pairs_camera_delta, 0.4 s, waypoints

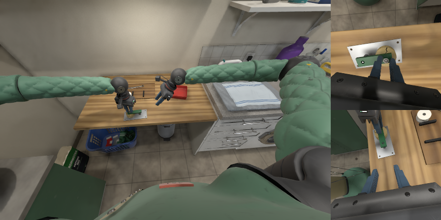R -51 -58 707, -59 57 57, -13 -76 63, 40. L -242 3 742, 0 65 76, -97 -17 14, 20. Base. Camera 629, 0 -64 -77

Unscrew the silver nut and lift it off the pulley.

R: position x=+0 y=+0 z=+0 | L: position x=+0 y=+1 z=+0 rotation rx=+0.2 ry=-1.2 rz=-1.5 grip=-20 | base forward=+0 left=+0 turn_left=+0.0
